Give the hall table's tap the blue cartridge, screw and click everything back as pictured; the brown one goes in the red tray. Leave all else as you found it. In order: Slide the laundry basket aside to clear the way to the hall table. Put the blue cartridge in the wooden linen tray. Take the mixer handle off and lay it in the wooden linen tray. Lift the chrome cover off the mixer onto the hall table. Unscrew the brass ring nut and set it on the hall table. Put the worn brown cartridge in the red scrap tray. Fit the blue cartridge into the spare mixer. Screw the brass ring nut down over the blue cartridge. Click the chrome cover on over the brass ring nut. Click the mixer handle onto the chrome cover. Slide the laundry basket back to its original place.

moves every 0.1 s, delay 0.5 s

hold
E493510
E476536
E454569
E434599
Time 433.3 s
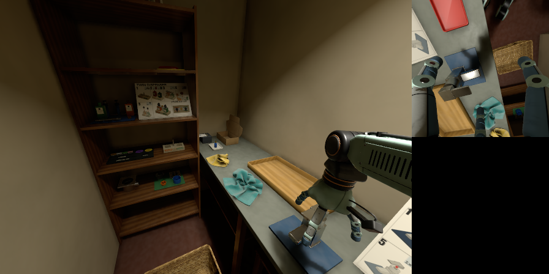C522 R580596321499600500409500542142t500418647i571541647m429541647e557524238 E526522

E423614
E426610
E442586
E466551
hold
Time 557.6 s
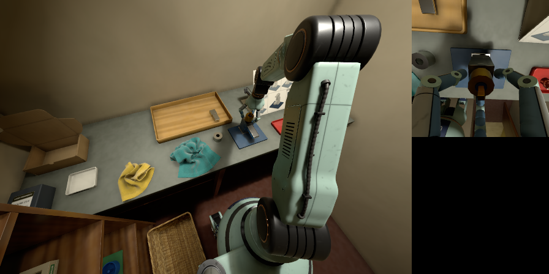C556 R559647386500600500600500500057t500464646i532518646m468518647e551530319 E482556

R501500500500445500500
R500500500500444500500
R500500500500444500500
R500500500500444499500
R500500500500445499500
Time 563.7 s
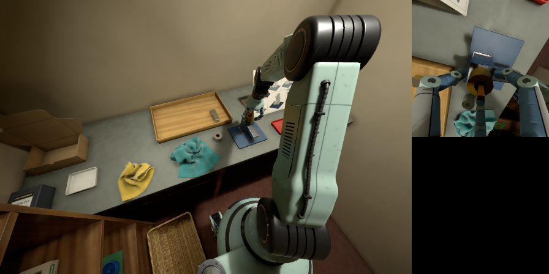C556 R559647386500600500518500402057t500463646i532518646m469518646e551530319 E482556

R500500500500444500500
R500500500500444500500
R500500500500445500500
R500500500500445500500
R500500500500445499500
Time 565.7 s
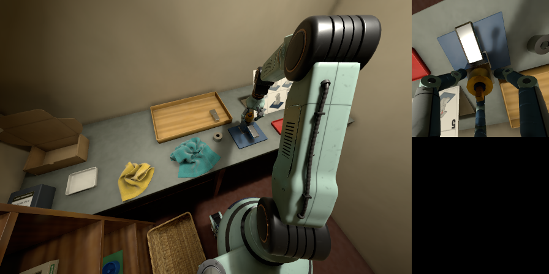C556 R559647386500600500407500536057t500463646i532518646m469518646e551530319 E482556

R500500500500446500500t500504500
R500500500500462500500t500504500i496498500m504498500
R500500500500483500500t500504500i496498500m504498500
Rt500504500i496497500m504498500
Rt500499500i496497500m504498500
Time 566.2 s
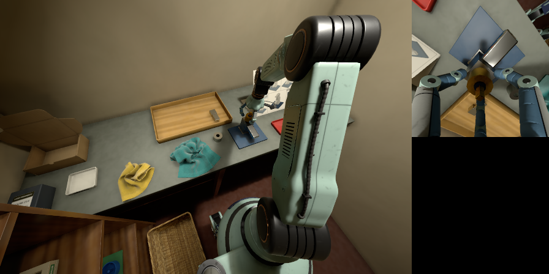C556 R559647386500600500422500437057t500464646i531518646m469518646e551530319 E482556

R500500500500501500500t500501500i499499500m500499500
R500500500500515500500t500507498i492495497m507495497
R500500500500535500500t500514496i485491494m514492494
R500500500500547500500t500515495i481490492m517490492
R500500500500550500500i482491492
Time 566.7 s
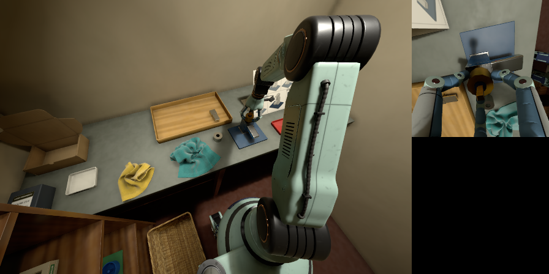C556 R559647386500600500467500406044t500469647i526515647m475515646e551530319 E482556

R500500500500551500500m516489493
R500500500500551500500t500513495i483492493
R500500500500551500500i484492493m515489493
R500500500500551501500
R500500500500550501500
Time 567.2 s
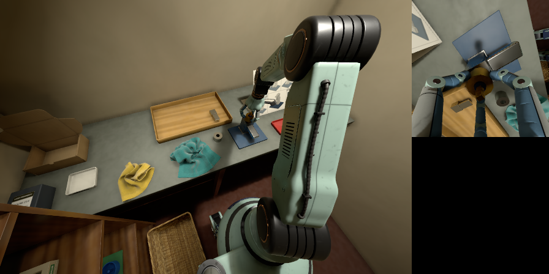C556 R559647386500600500430500428041t500471646i525514646m476515646e551530319 E482556

R500500500500550500500
R500500499500550500500
R500500499500551500500
R500500499500551500500
R500500499501551500500
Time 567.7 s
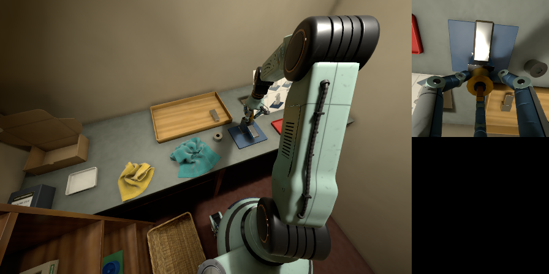C556 R559647386500600500401500515041t500471646i524514646m476514646e551530319 E482556

R500500499501551500500i482497493m512485493
R500499500500551501500i480500493m510481493
R500499500500536501500t500511496i479504494m510480493
R500500500500516500500
Ri481502494m509478493
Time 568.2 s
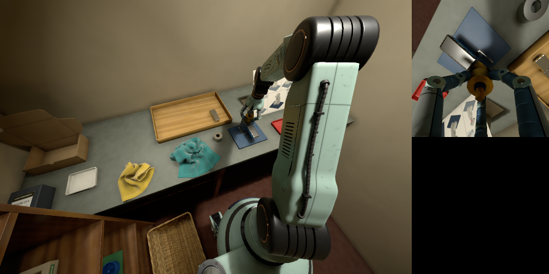C556 R559647386500600500455500589041t500471646i526511646m477517646e551530319 E482556

Ri484498495m509477493
R501500498t500512496i489495496m510481493
Rt500506499i495497499m504491498
R501501499t500499500i500499500m502503500
Rt500497500i501501500m500504500
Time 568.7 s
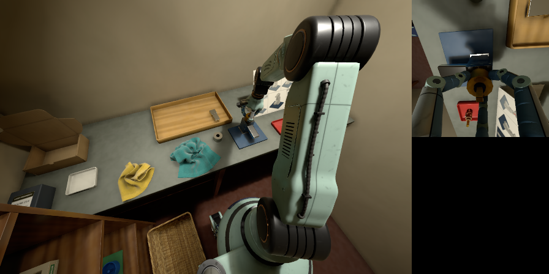C556 R559647386500600500522500597041t500471646i523514646m478520646e551530319 E482556

Rt500495500i503502500m498505500
Rt500489500i510505500m491506500
R500499500t500492500i513504500m490503500
R500488500t500495500i509502500m492500500
R499474500i504500500m496498500
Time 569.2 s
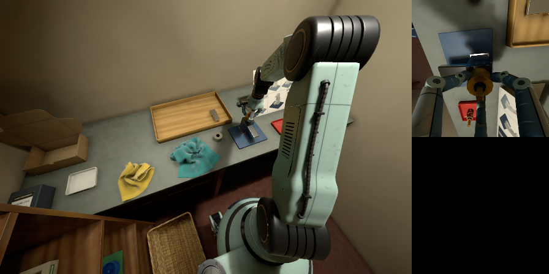C556 R559647386500600500523500597043t500470646i523517646m476517646e551530319 E482556

R495463498500503500500
R488458495500506500500m499499500
R473466490500508500500
R458480485500510500500
R449491482500511500500
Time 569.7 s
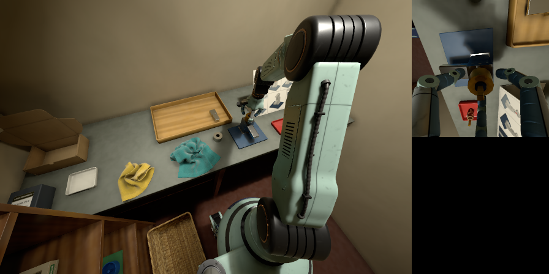C556 R559645386500600500523500597065t500460646i535521647m467522647e551529318 E482556

R447498481500512501500
R449507481499512501500
R453518483499512501500
R460531485500512501500
R468542489500512501500
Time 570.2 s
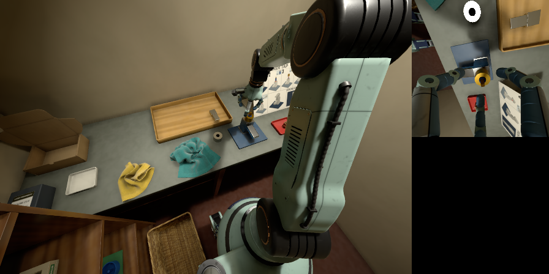C556 R548628382500600501535499594066t500459646i535521647m465521647e545520307 E482556

R478548492500512501500
R487551495500511501500
R493545498500509500500
R497536499500508500500
R499522499
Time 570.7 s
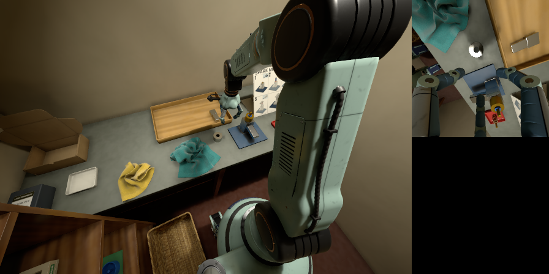C556 R522635372500600500555500584066t500459646i535521647m465521647e536519304 E482556

R500508499501502501500
hold
R501499500500500500500
hold
hold
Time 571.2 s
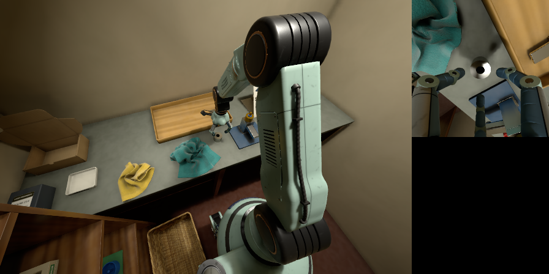C556 R515659369501600499570500571066t500459646i535521647m465521647e530530316 E482556

R500508500
R500519500t500502500i498498500m502499500
R500525500t500505500i496497500m504497500
R500524501i496497500m504497500
R500518501t500505500i496497500m504497500
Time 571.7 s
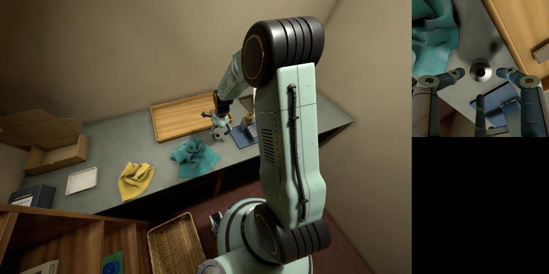C556 R515661369500600500571500570066t500459646i535521647m465521647e530530317 E482556

R500513500t500505500i496498500m505498500
R500507500t500505500i496498500m505498500
Rt500505500i496498500m505498500
R500501499t500507498i490494497m510494497
Rt500519492i475485488m524485488
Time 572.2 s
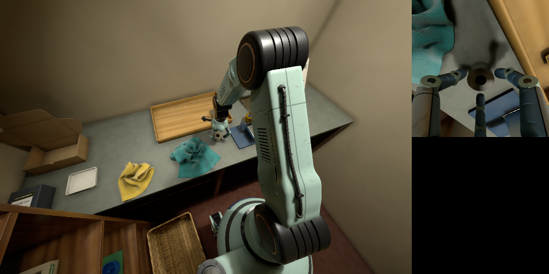C556 R515670369500600500571500570058t500463646i532519647m468519647e528536322 E482556

Rt500530486i463478477m536478477
Rt500531484i462478475m537478475
Rt500530485i463478476m537479476
R500496500
R500490500
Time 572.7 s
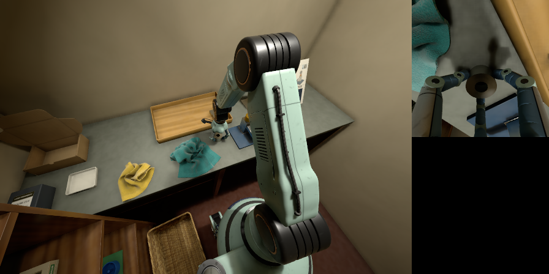C556 R515674369500600500571500570050t500468647i529517647m472517647e528538324 E482556

R500480500
R500469500
R502459501
R503451502
R506447503
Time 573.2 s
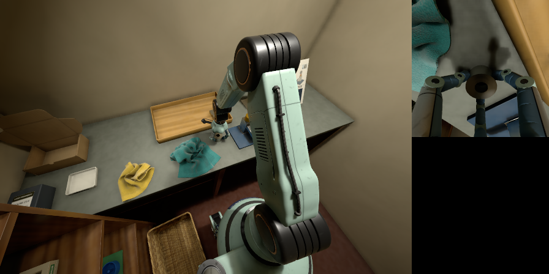C556 R515673369500600500571500570046t500470646i528517646m473516646e528538323 E482556

R509448503
R515451505
R522454508
R531460512
R539471514
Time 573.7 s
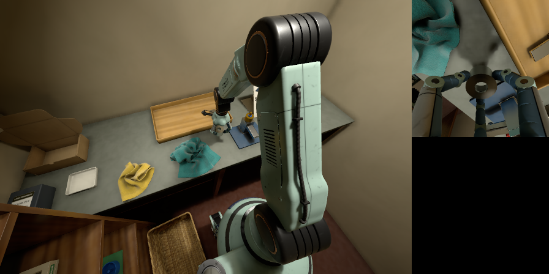C556 R516655369500600500571500570046t500470646i528517646m473516646e531527314 E482556

R545483517
R549493519
R550501518i463476476
R547505517
R539509514
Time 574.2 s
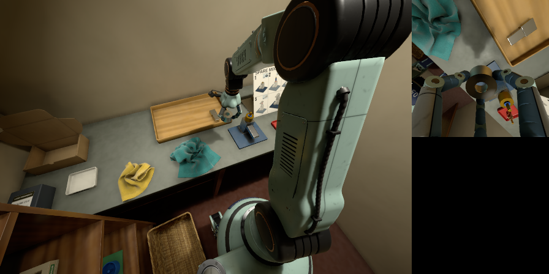C556 R526629373500600500571500570046t500470646i528517646m473516646e538518302 E482556

R527513510
R515511505
R505505502
hold
hold
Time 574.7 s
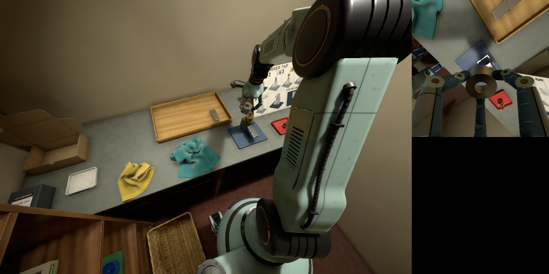C556 R551625383499600500571501570046t500470646i528517646m473516646e547521307 E482556

R499511500
R499522500
R500522500
R500516500
R500512499
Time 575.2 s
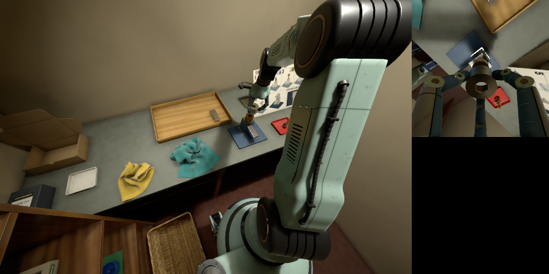C556 R559629386500600500571500570046t500470646i528516646m473516646e550523311 E482556

R500510499
hold
hold
hold
R500507500
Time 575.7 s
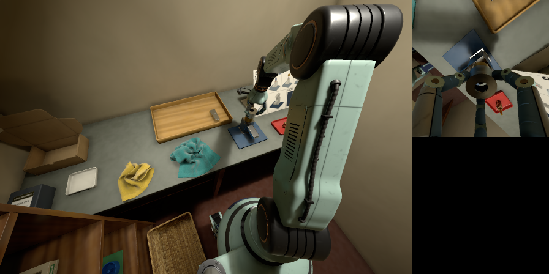C556 R559638386500600500571500570046t500470646i528516646m473516646e550526314 E482556

R500514501
R500517501
R500515500
R500512500
R499511500
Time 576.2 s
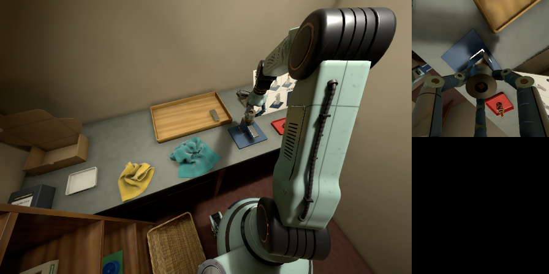C556 R559640385500600500571500570046t500470646i528516646m473516646e551527315 E482556

R499514500i463476476m536479478
R499515500i463478477m536478477
R499515500
hold
hold
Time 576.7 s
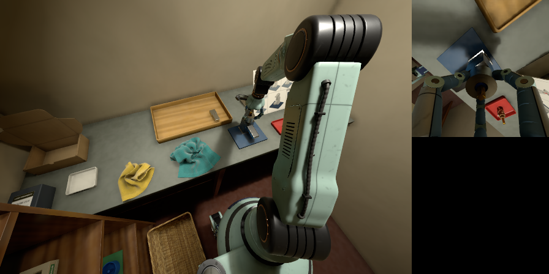C556 R559647386500600500571500570046t500470645i528516646m474516645e551530319 E482556

R499505500
R499498500
R499497500
hold
hold
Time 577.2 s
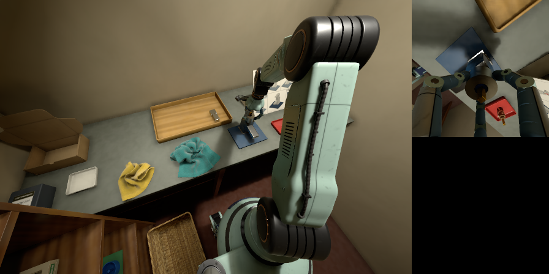C556 R559648386500600501571499571046t500470645i528517645m474516645e551530320 E482556

R499499500t500516494i480488491m520488491
R499501500t500499500i499500500m501500500
Rt500498500i502501500m499501500
Rt500496500i503502500m497502500
Rt500493500i505502500m494503500
R500497500t500493501i506502501m494503501
R500486500i504501501
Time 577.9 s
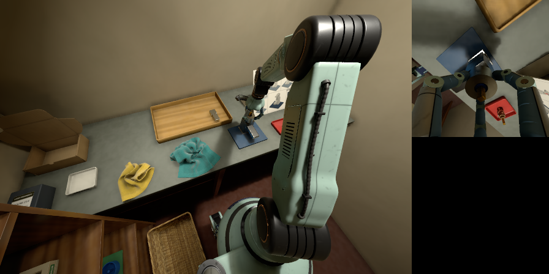C556 R559647386500600500571500571047t500469645i528517646m473516646e551530319 E482556

R500474500500498500500
R497464502500490500500
R491460506500480500500
R478469515500472499500
R466482524500467499500
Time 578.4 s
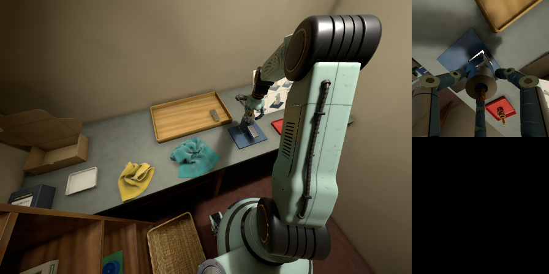C556 R559646385500600500571500570063t500461646i534520646m466520646e551530318 E482556

R460492528499463500500
R459496529499460500500
R459499529500457500500
R458501529500455500500
R459506529500454500500
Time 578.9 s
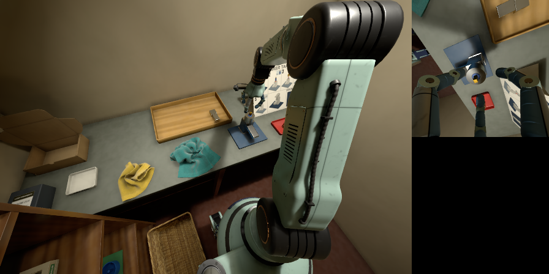C556 R552629390500600501544499590065t500460646i535520647m465520647e548525313 E482556

R460511528500453501500
R463520526500454501500
R467528523501455500500
R473537519501456500500
R479542514501458500500
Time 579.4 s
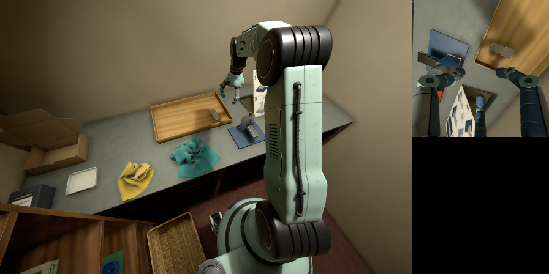C556 R529627406501600500466501594065t500460646i535520647m465520647e539535323 E482556

R486545510500461500500
R492544506500464500500
R496537503501469501500
R498527501501476501500
R499515500500486500500
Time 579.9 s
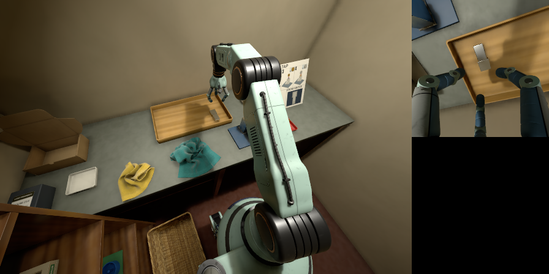C556 R512642418500600500407501537065t500460646i535520647m465520647e530554335 E482556

hold
hold
hold
R501511500
R501522500t500505500i496497500m505497500
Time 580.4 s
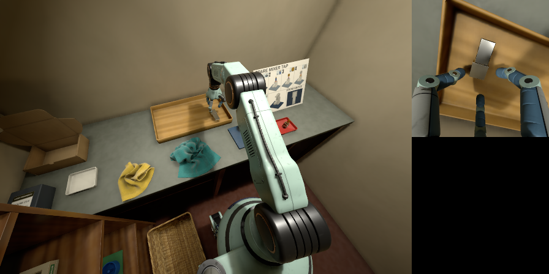C556 R508661420500600500402500481065t500460646i535520647m465520647e527568341 E482556

R501525500
R501523500t500505500i495497500m505497500
R501517501t500505500i495497500m505497500
R500512500t500505500i495497500m505497500
R500506500t500505500i495497500m505497500
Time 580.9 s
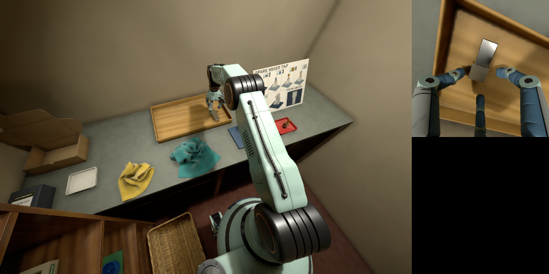C556 R508665420500600500402500479064t500460646i535520647m465520647e527570341 E482556

Rt500502500i499500500m501500500
Rt500511496i485491494m515492494
Rt500523490i470483484m529483484
Rt500531484i461478474m539478474
Rm538479475
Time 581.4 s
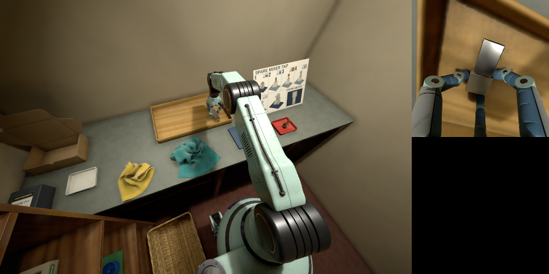C556 R508674420500600500402500479048t500468647i528516647m472516647e527577343 E482556

R500499500
R500494500
R500487500t500528486
R500475500
R501465500
R502455498
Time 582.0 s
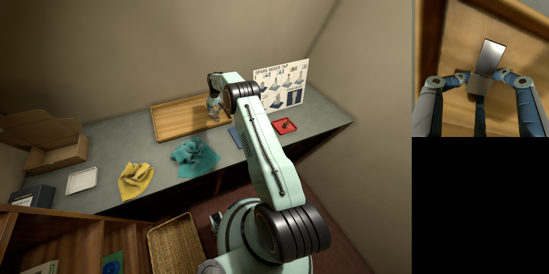C556 R509674420500600500402500479043t500472645i527515646m474514646e527577343 E482556

R504449497
R508447494500501500500m538481476
R512448491
R518451487
R524455483
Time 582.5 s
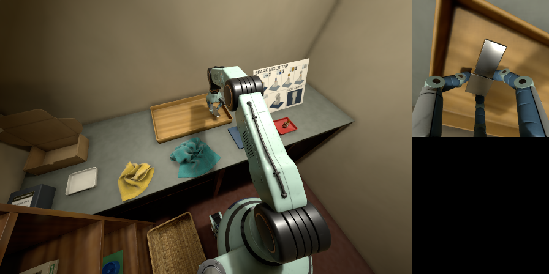C556 R509665420500600500402500479043t500472645i526515646m474514646e527571341 E482556

R531464478
R537474474
R541484471
R543491469499501500500
R544497468
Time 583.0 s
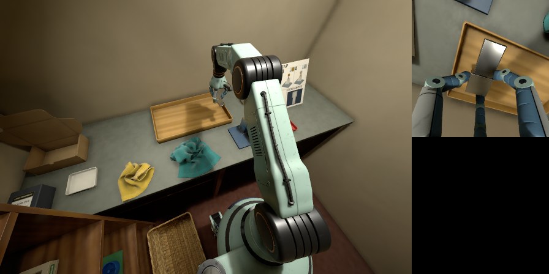C556 R514637416500600500402500480043t500472645i527515646m474514646e531552334 E482556

R543501469
R542504470
R540506471
R531509478
R521512485500501499500
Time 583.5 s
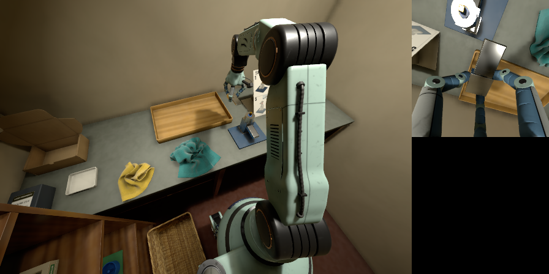C556 R534624402499600500402499480043t500472645i527515646m474514646e541532320 E482556

R510509493m538482475
R503503497
hold
hold
R501506501499501500500
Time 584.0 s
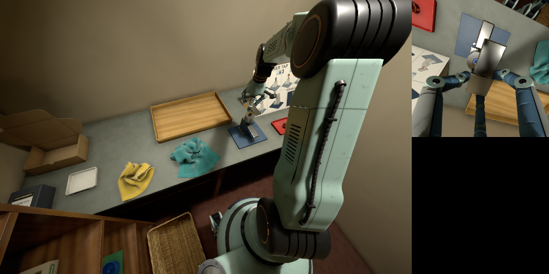C556 R556627387499600500402499481043t500472645i527515646m474514646e549523311 E482556

R501512502499503500500
R501512502500503500500
R500508500
R500506499500501500500
R500505500
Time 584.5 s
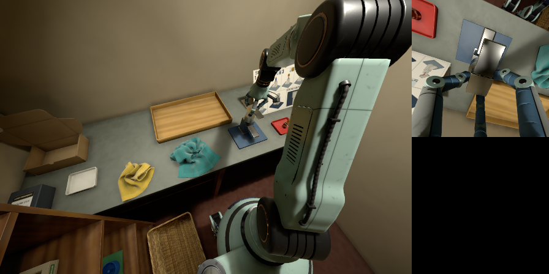C556 R559630385500600500402500482043t500472645i527515646m475515646e550523310 E482556

R500503500
R500501500
hold
hold
R500506500
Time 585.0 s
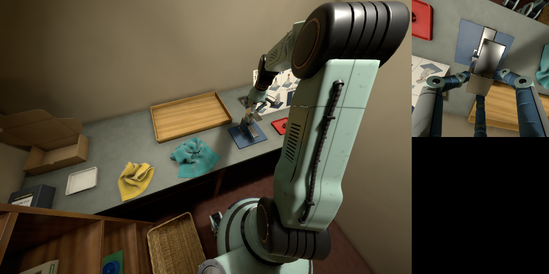C556 R559635385500600500401500485043t500472645i527515646m475515646e550525313 E482556

R500513500
R500514500
R500512500t500527487i461480475m537482476
R500515500t500528486i462479475m536479476
R500517500
R499516500
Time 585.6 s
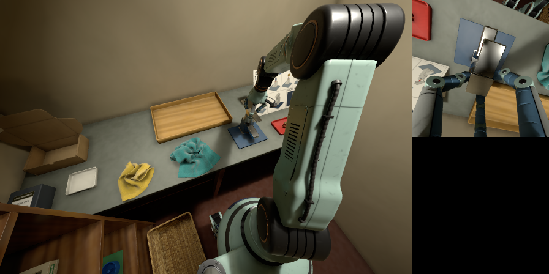C556 R559638385500600500401500485043t500472645i527515646m475515646e550526314 E482556

hold
R499511498
Ri462483478m535482479
R499509498
R498503498
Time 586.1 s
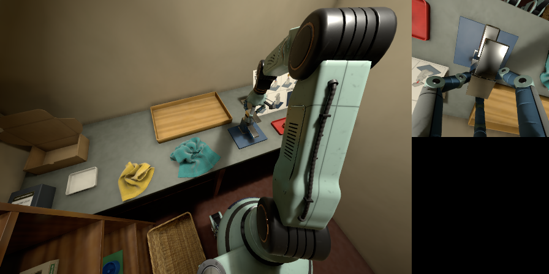C556 R559640386500600501401500485039t500474644i528511645m475513644e551527316 E482556

R498496498
R499495498
hold
R499497498
Ri462482475m536482477
hold
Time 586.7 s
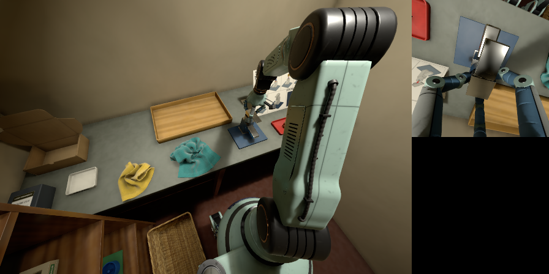C556 R559640386500600501401500485040t500474644i527511645m475512644e550527315 E482556

hold
R499499498t500514495i479490491m520490492
R499500498t500501500i499500500m501500500
R499501499t500498500i502501500m498501500
Rt500497500i503502500m497502500
R499500499t500489501i509506500m491506501
R499496499t500474501i519515500m480514501
R500484500t500478501i515513500m483512501
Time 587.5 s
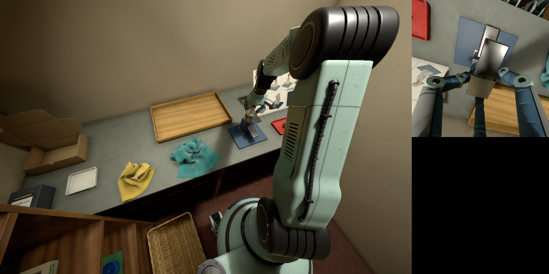C556 R559640385500600501401500485041t500473644i528511646m475512645e550527315 E482556

R501472499t500488500i509508500m490507500
R503463494t500498500i502503500
R505462487500499500500i500501500
R509466477500497500500
R512475469500496500500
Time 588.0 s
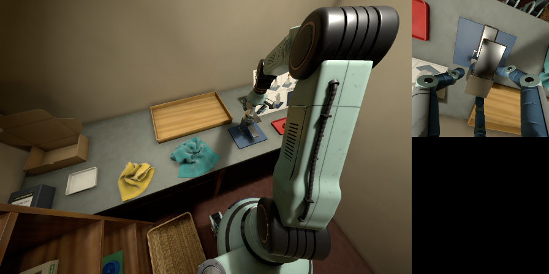C556 R559638385500600500401500485077t500453646i541521647m460522647e550527315 E482556

R513483468499496500500
R511489473499497500500
R506495486
R502499496
hold
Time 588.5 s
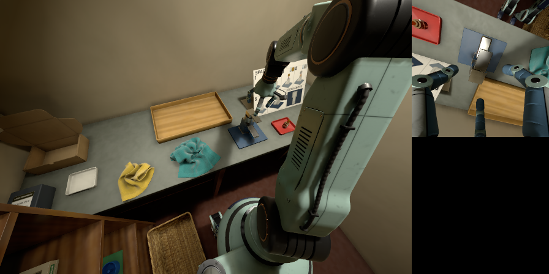C556 R562620378500600501402500483090t500447646i546527647m454526646e550518304 E482556

R500500500500499500500
hold
hold
hold
B499499505
